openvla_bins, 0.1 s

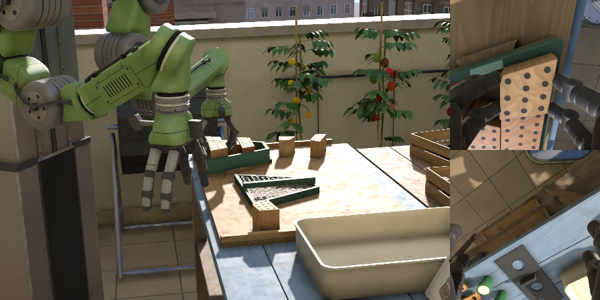R -86 74 1173, 3 96 27, 42 -26 87, 126, tips 18 -74 147, 18 74 147, -18 74 147, -18 -74 147. L -22 -13 1986, 3 96 26, -98 8 -17, 49, tips 18 34 146, 18 -31 146, -18 -33 146, -18 32 146. Base. Camera 613, -3 -96 -27

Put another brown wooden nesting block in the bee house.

128 128 128 128 128 128 255 128 128 128 128 128 128 128 128 128 128 128 128 128 130 129 128 128 128 69 128 128 128 128 128 128 128 128 128 128 128 128 128 128 128
